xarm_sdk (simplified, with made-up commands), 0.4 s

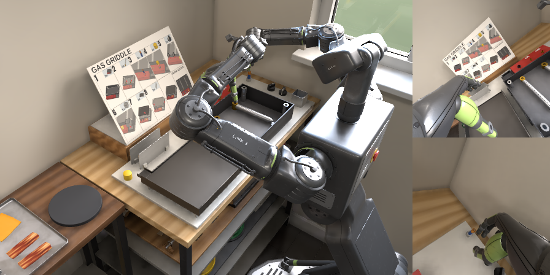R 594 -474 1003, 4 -4 -100, 36 -93 5, 27, tips 14 26 124, 24 68 125, 6 68 125, -10 40 66, -21 39 60. L 427 18 1186, 0 0 -100, -100 0 0, 96, tips 15 12 123, 21 -106 124, 4 -106 125, -13 -107 122, -28 -104 102. Base. Camera -177 956 1929, 44 -63 -64, -81 -59 2
right.set_servo_cartesian([593.5, -474.2, 1002.9, 177.2, -1.3, 21.3])
right.set_gripper_position(238)
right.move_thumb(14.5, 25.8, 124.0)
right.move_index(23.7, 67.5, 125.4)
right.move_middle(5.9, 67.8, 125.0)
right.move_ring(-9.6, 40.5, 65.6)
right.move_little(-21.4, 39.0, 59.7)
left.set_servo_cartesian([426.7, 17.6, 1186.3, 179.9, 0.0, -89.9])
left.set_gripper_position(850)
left.move_thumb(15.0, 12.0, 123.1)
left.move_index(21.1, -105.6, 124.2)
left.move_middle(4.0, -106.2, 125.3)
left.move_ring(-12.6, -106.9, 121.5)
left.move_little(-28.1, -104.4, 102.2)
base.move(0.0, 0.0, 0.0)

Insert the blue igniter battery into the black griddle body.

right.set_servo_cartesian([616.3, -520.7, 980.3, 180.1, 0.3, 31.3])
right.set_gripper_position(236)
right.move_thumb(14.6, 25.6, 124.0)
right.move_index(23.7, 67.2, 125.5)
right.move_middle(5.9, 67.9, 125.0)
right.move_ring(-9.7, 40.5, 64.8)
right.move_little(-21.1, 39.1, 59.1)
left.set_servo_cartesian([426.9, 16.8, 1186.0, 179.8, 0.1, -89.9])
